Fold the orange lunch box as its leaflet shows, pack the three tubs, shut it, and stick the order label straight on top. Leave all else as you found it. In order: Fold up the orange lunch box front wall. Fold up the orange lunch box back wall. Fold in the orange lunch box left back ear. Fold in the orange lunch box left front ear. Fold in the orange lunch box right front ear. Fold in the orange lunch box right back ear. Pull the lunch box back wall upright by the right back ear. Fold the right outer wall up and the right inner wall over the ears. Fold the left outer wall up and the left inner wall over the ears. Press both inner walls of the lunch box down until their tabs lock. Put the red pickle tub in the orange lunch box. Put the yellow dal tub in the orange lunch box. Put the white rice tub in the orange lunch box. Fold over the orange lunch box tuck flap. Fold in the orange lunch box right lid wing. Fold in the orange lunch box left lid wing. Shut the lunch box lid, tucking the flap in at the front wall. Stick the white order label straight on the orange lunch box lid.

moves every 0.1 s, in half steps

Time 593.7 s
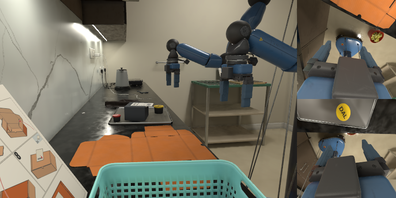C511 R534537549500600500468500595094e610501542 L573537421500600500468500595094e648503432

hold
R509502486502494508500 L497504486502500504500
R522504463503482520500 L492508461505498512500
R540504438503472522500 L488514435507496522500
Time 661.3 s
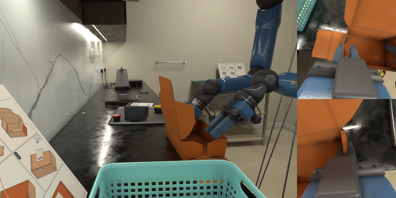C511 R526572452435575491486500599013e632520498 L548556400429570490486500599025e668519394

L461446522513504477500
R496508500 L439452509516504471500
L438466493514504473500
L459480474509504484500
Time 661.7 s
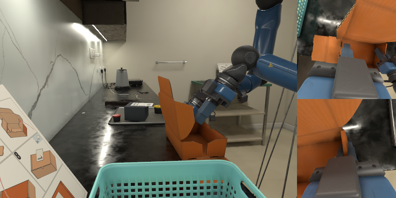C511 R526572452435576491486500599013e633520498 L536546401443582500489492599000e648520396

L482492461
L490500457
L484502461
L470502466508502500500
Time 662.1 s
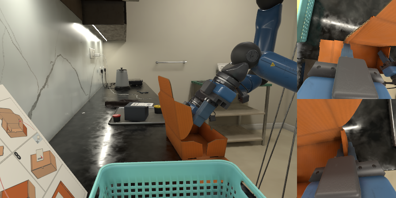C511 R526572452435575490486500599013e632520498 L533546392444583502489490599000e643519395

L460502470516504501500
L459502476520506501500
L461502486522506503500
L460500498522506503500
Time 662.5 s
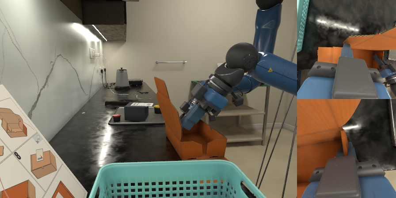C511 R526572452435576491486500599013e632520498 L524546388443580518494474596000e635518392

L462500506520506501500
L467500510518506501500
L477502511512504501500
L506500496496498500500
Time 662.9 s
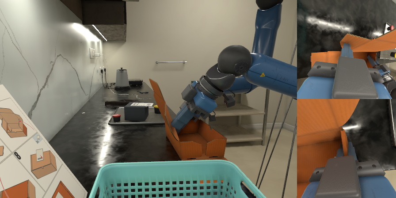C511 R526572453435576491486500599013e632519498 L519546390444578528497465594000e628516390

L535500486482494499500
L558502493474492499500
L564500504472492498500
L540500506482494499500
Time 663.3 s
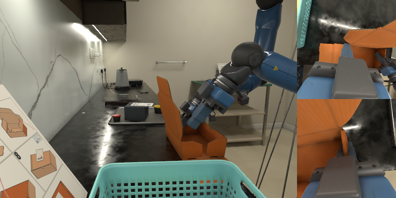C511 R526572452435575491486500599013e632520498 L531546389443582510492482598000e639519393

L512500503
hold
hold
hold
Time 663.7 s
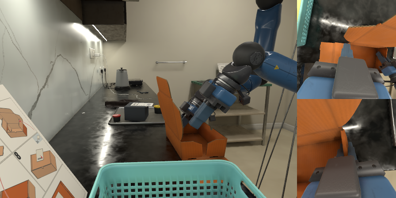C511 R526572452435576491486500599013e632520498 L531546389443582509491483598000e641519394

hold
L500500500
L502500500
hold
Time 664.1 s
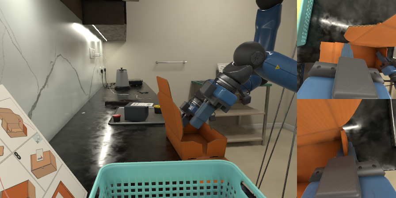C511 R526572452435576491486500599013e632519498 L532546389443582509491483598000e641519394

hold
R501506516500502504500 L523504511508500498500
R504506532 L551510521518500499500
R509506549500502504500 L573522526528500500500
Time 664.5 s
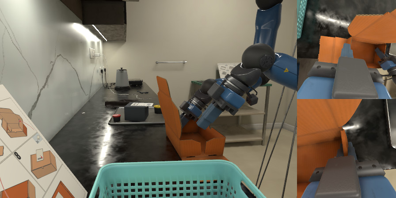C511 R526572456435576491487500599013e634520499 L539547392444581517491474596000e647520394

R513506559500502504500 L586532531534500500500
R514504563500502504500 L587544527536500502500
R513504561500502504500 L581554521536500502500
R509506549500502502500 L579562516536500500500
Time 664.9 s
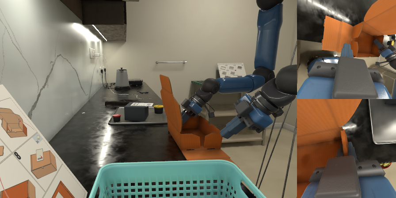C511 R529572468434575492489500599013e641520503 L556556397443574536491452587000e665519399

R506506534 L575562514534500500500
R503506518500502502500 L560550509528500500500
L542536506520500499500
R500506504 L522518505
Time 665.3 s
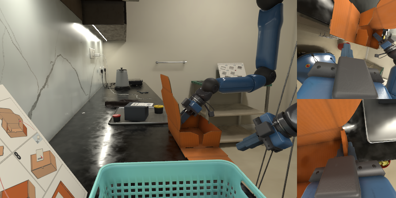C511 R530572472434575493490500600013e643520503 L570568399443565551491433574000e673518405

hold
L498500502500502500500
hold
hold
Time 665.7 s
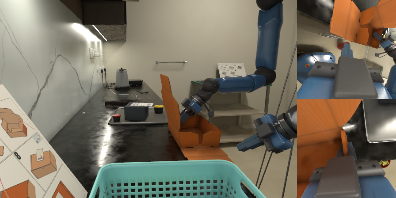C511 R530572472434575493490501600013e643520503 L570568399444564552492433574000e673518405

R500508504508496502500 L496530496510492507500
R500510504516496503500 L494558492519486513500
R500512504 L493568490521484515500
R500512504510498503500 L487566487521484517500
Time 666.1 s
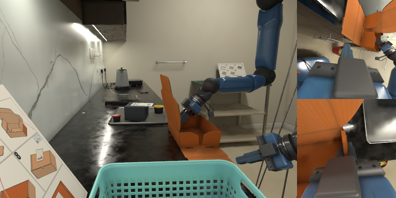C511 R530572472434575495489497599013e643520503 L569578398435553554492424565000e671518406

L465550486517486513500
L447524487510490509500
L461480490502494504500
L486442495496498502500
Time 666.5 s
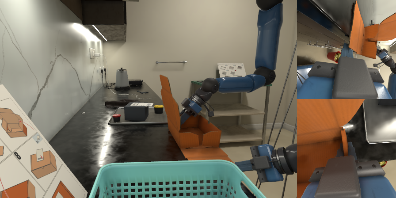C511 R530572472435575495489496599013e643520503 L561581395427543552493419558000e664519401

R502510504 L496422504492500500500
L493414512488500497500
L490414528484500497500
L488418543484500499500
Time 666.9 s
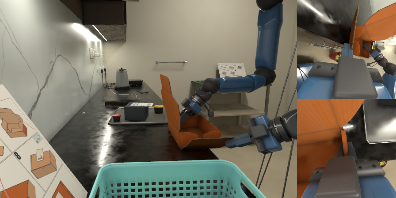C511 R530572472434575496489496599013e643520503 L560562399427550547492426566000e672518404

L485428561486500499500
L485446561488500499500
L492496504498500500500
L495544440510500503500
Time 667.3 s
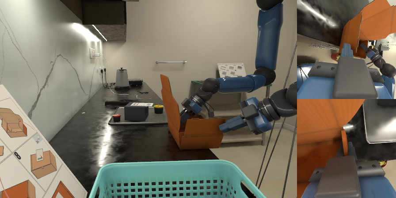C511 R530572473434575496489496599013e643520503 L558556404428553544491429570000e677517402

L478570421514500503500
L452570433510500501514
L422544458
L411510483496500500530
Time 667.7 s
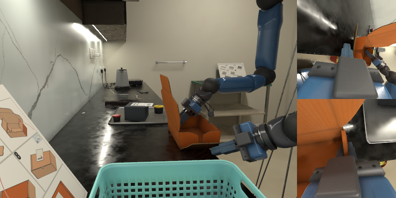C511 R530572472434575496489496599013e643520503 L545568392427549548492425566000e660520398

L439474509490500499500
L474450529486500497540
L492446542482500497500
L493454550480500497515
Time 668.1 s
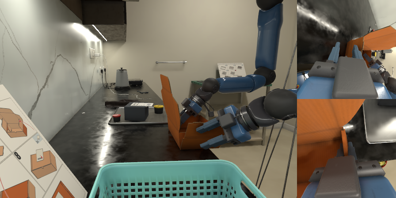C511 R530572472434575496489496599013e643520503 L539558399428556542491433574046e657520396

L491466556480500497500
L489474559482500499503
L491488558486500499500
L493502556490500497500
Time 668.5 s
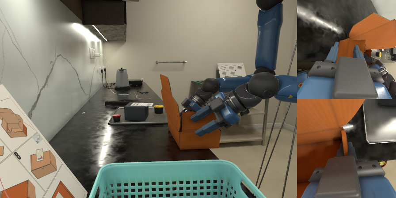C511 R530572472434575496489496599013e643520503 L538554410429561534490443582048e659520396

L495512548492500500500
L494520538492502500500
L494526530488502497500
L497530522480500497500
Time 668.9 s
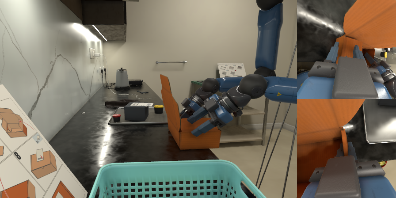C511 R530572472434575496489496599013e643520503 L536558419429565528490452587048e658520395

L499532516476500497500
L500534508474502495494
L500530502470500494500
L500528500468500494488
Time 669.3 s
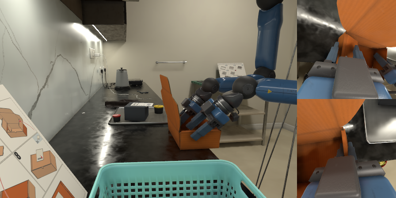C511 R530572472434575496489496599013e642520503 L536563421431571513489471595042e655520395

L500526498468500494500
L500524500468500492495
L500522498468500492500
L500520496470500494495
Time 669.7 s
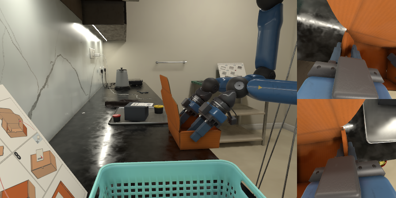C511 R530572473435575496489496599013e642520503 L536567420433574495488496599031e651520397

L500518492476500495496
R498510502 L498518494480500495490
R488506499 L489514487480500495492
R476500499 L477506483478500495500
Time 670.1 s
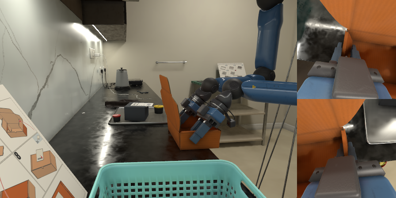C511 R529572472434575495488496599013e642520503 L535568418435574483488512599030e648520398

R464500500 L467502480478500497500
R464504498 L467500480482500497490
R478504499 L481500485488498497490
R492502504 L492500492494498498490
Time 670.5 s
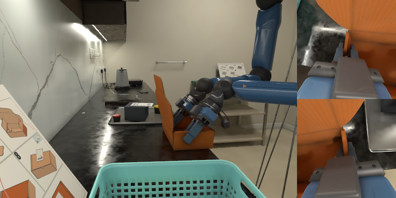C511 R523572471435575495488496599013e637520501 L530568416436573476489522597023e642519401

R498502506 L498500494498500500490
hold
L500502496496498500491
L500502494496498498491
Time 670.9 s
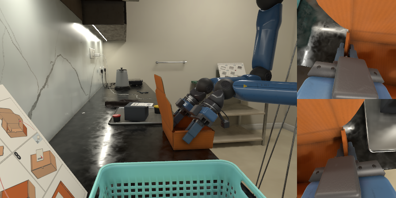C511 R523572471434575495488496599013e637520501 L530568416435573478489520597018e642519400

L500504494494498498491
L500502494
hold
hold
L500514496504496500500
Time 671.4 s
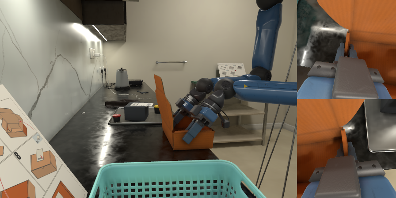C511 R523572471434575495488496599013e637520501 L530568416435573479489519598017e642519400

L498526498518498501504
L498538500520498503504
L498548500516496503500
L500552498510496499500
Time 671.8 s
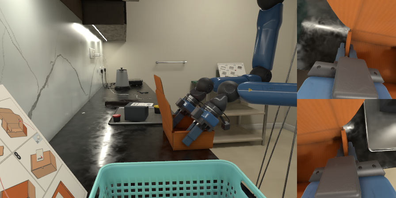C511 R524572472435576496489496599013e636520501 L530571417434574490489503599015e644519399

L500542498
L500538496
R494502502506498506500
R494504500498498504500 L498522496498496504500
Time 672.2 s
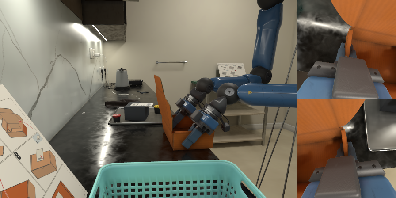C511 R524572472435576496489496599013e636520501 L530572417435576493489501599014e643519399

R494502500492498504500 L498510496500496504490
L498506496
R496502502498498506500
hold
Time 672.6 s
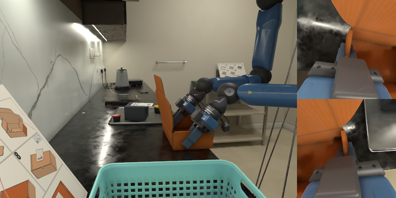C511 R523572471435575493489500599013e637520501 L530572417435575492488500599013e644519399

L498508498
R498504502
hold
hold
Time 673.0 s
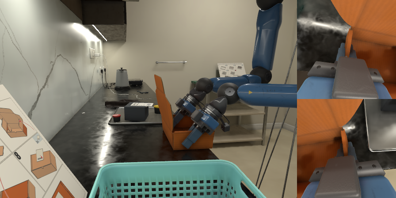C511 R523572471435575493489500599013e637520501 L530572417435575492489500599013e644519399

R498484502 L498486498
R498464504 L496464500500500502500
R497446512498502500500 L487446511500504500500
R499440526500506500500 L478440527500508500500
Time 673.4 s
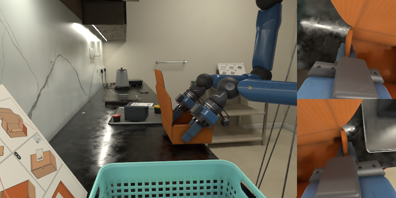C511 R523565473434575494490500600013e638520501 L528565418434575493490500599013e644519399

R497452546500512500500 L465454546500514500500
R495472562498518500500 L457476560500518500500
R495486558498516500500 L459488556500516500500
R496492542498512500500 L468494540500512500500
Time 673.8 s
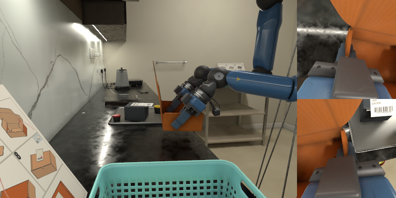C511 R522558484433575502502500600013e638520502 L521559429433575502502500600013e636518402

R499496522 L483498519
hold
hold
hold
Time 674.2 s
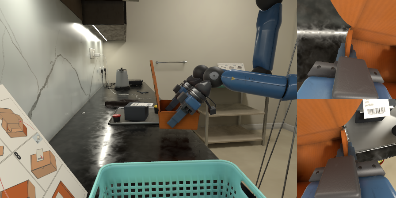C511 R521558487433575504505500600013e638520502 L519558432433575504505500600013e633517403

hold
B504498504
B512496511
B520494519
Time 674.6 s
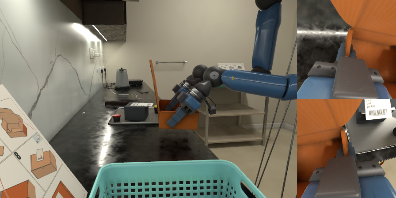C511 R519557485433574503504500600013e635520502 L518558430433574503504500600013e632517403

B525492524
B529491528
B532491530
B531491530
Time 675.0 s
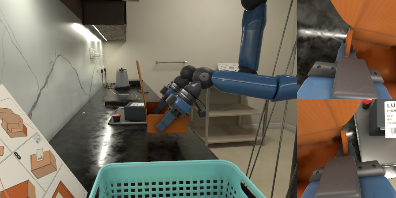C511 R503558475433575497495500600013e618520501 L506558420433575497495500600013e623517402

B527491527
R504496500 B522492522
B516495515
B508498508
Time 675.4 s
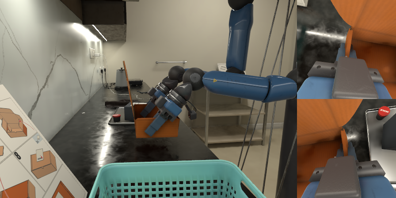C511 R491558465434575493488500599013e604520499 L498559411434575493488500599013e616517401

hold
hold
hold
hold
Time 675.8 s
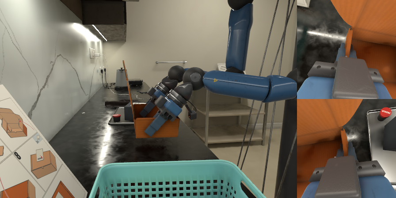C511 R491558464434574492488500599013e604520499 L498558410434574492488499599013e616517401

hold
hold
hold
hold
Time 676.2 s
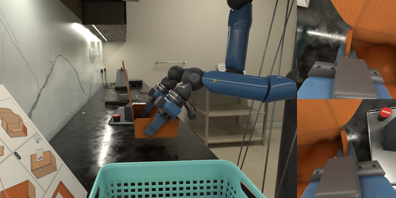C511 R490558465434575492488500599013e604520499 L498558410434575492488500599013e616517401

hold
R502498500500500500500 L502498500500500500500
hold
hold
